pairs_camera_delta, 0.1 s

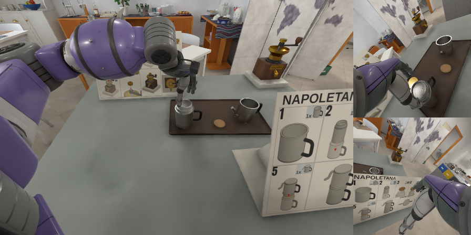R 371 -13 65, 0 73 69, 60 -55 58, 96, tips 15 -12 123, 21 106 124, 4 106 125, -13 107 122. L 31 -75 483, 0 71 70, -49 61 -62, 72, tips 15 -3 124, 24 -90 126, 6 -90 126, -10 -40 66. Base. Head 37 43. Camera 414, 0 -73 -69

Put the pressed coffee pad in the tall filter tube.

L: position x=+0 y=+0 z=+0 grip=-1 thumb thumb_x=+0 thumb_y=+1 thumb_z=+0 index index_x=-1 index_y=-2 index_z=+0 middle middle_x=+0 middle_y=+5 middle_z=-1 ring ring_x=+0 ring_y=-1 ring_z=+0 | base forward=+0 left=+0 turn_left=+0.0
